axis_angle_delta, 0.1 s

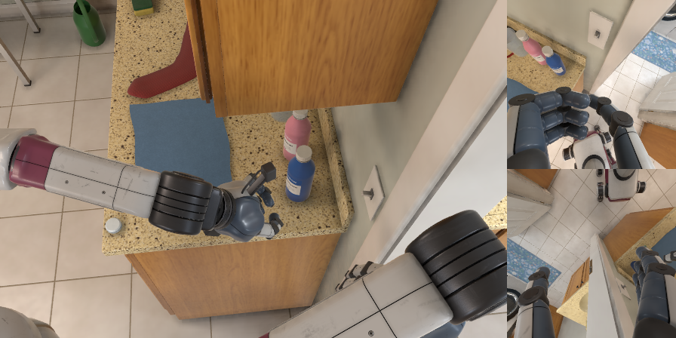R 483 -318 1407, 0 0 -100, 0 100 0, 126, tips 0 -75 145, 23 74 147, 0 74 147, -23 74 147. L 550 -78 1277, 54 -25 -80, -37 -93 5, 0, tips 0 1 145, 23 -11 108, 0 -11 108, -23 -11 108. Camera 283 -262 2013, 38 32 -87, 63 -78 -1

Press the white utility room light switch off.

right position: 0.0 0.0 0.0
left position: 4.4 -1.8 -2.1; rotation: -0.26 -0.85 -0.45 10.1; thumb: 0.0 0.0 0.0; index: 0.0 0.0 0.0; middle: 0.0 0.0 0.1; ring: 0.0 0.0 0.0
